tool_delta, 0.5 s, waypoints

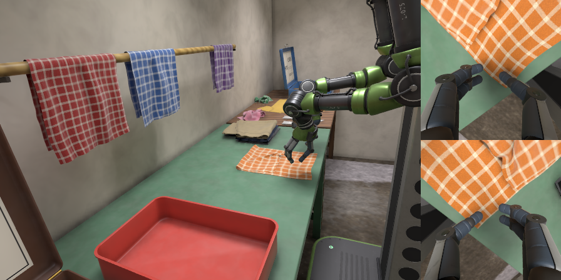R 397 444 1144, -24 97 10, -43 -20 88, 28, tips 0 -23 146, 12 22 147, -12 22 147. L 301 444 949, -23 96 13, 96 21 18, 28, tips 0 23 146, 12 -22 147, -12 -22 147. Base. Camera 521, -3 33 94, 100 10 0

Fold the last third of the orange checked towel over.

R469464522525489432499t500500500i500500500m500501500 L470539522474490567501t500500500i500500500m500500500 B500500500
